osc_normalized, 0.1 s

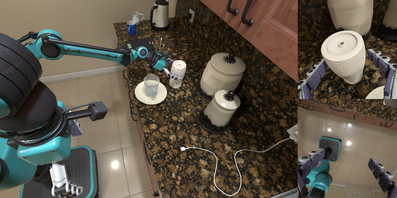R 484 -320 387, 0 0 -100, 0 -100 0, 116. L 979 175 113, 83 -27 -49, -31 -95 0, 106. Camera 599 -467 751, 18 59 -78, 96 -26 3

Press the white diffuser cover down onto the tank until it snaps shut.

[0.000, 0.000, 0.000, 0.000, 0.000, 0.000, -1.00, -0.075, 0.024, 0.048, 0.000, 0.000, 0.000, -0.82]
